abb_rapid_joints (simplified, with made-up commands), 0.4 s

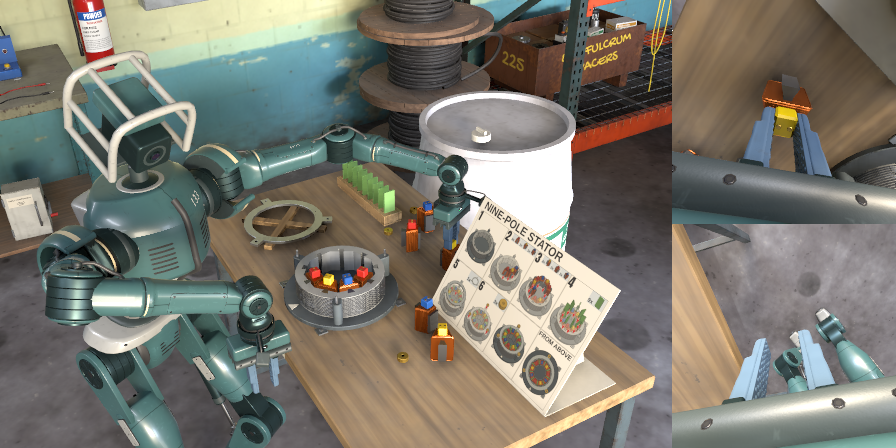R joints 123 31 -125 105 -66 68 -88, 442 -140 133, 1 0 -100, -52 -86 -1, 30. L joints 98 61 -107 55 99 -83 -11, 514 544 85, 1 0 -100, -7 -100 0, 20. Torso joints 381. Base. Camera 1164 -901 1130, -49 70 -53, 84 55 -5
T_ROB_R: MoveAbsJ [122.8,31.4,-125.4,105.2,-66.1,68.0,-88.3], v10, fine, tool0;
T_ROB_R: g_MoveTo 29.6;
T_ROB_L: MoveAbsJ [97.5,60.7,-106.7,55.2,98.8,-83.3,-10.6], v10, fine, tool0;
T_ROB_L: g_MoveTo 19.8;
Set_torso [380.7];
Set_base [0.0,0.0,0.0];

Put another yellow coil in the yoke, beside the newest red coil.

T_ROB_R: MoveAbsJ [122.9,31.6,-125.4,105.4,-66.2,68.0,-88.3], v10, fine, tool0;
T_ROB_L: MoveAbsJ [103.0,62.1,-109.3,59.2,98.7,-85.7,-5.9], v60, fine, tool0;
T_ROB_L: g_MoveTo 0.0;
